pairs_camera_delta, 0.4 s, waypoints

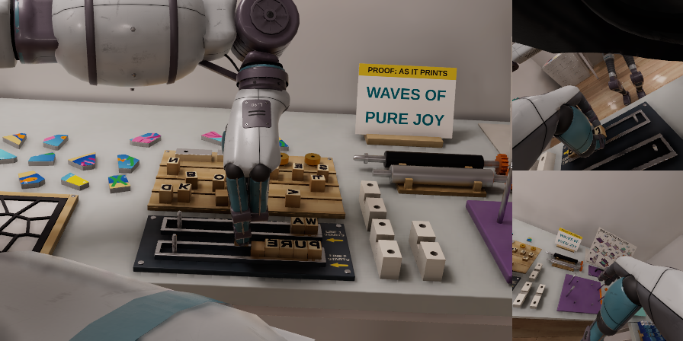R 375 -105 675, -5 89 45, 37 -40 84, 119, tips 21 -14 152, 30 130 154, 6 130 155. L -16 67 863, -4 89 45, -6 -45 89, 6, tips 22 -41 153, 23 -78 154, 9 -56 79. Camera 502, 5 -89 -45

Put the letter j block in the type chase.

R: position x=+0 y=+0 z=+0 | L: position x=+1 y=+16 z=+8 grip=-6 thumb thumb_x=+1 thumb_y=-9 thumb_z=-2 index index_x=+2 index_y=+10 index_z=-3 middle middle_x=+0 middle_y=+0 middle_z=+0
